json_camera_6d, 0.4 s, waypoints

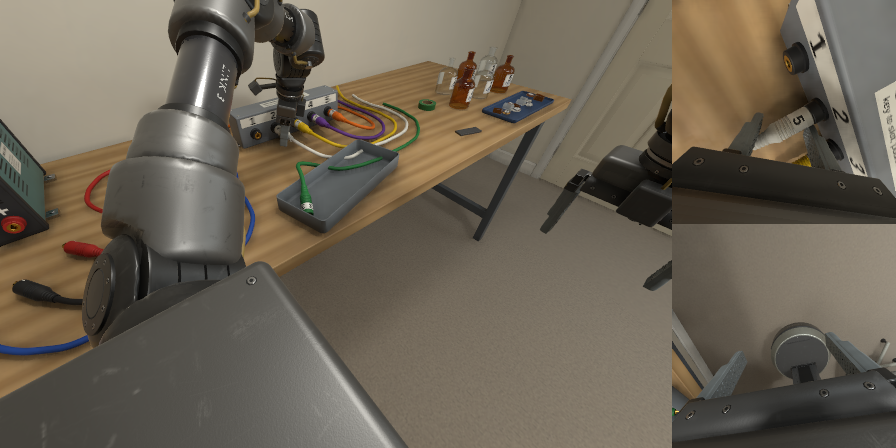R 344 33 363, 0 72 70, 62 55 -57, 110. L -148 -259 802, -23 58 79, 1 -81 59, 57. Camera 1227, 0 -72 -70
{"right": {"position": [0.344, 0.033, 0.363], "rotation": [0.787, -0.429, 0.443, 0.617, 0.548, -0.565], "gripper": 0.110}, "left": {"position": [-0.148, -0.259, 0.802], "rotation": [-0.974, -0.139, -0.179, 0.006, -0.805, 0.593], "gripper": 0.057}}

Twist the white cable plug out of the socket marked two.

{"right": {"position": [0.343, 0.033, 0.361], "rotation": [0.787, -0.431, 0.442, 0.617, 0.548, -0.564], "gripper": 0.110}, "left": {"position": [-0.151, -0.261, 0.800], "rotation": [-0.982, -0.001, -0.191, -0.096, -0.861, 0.499], "gripper": 0.047}}
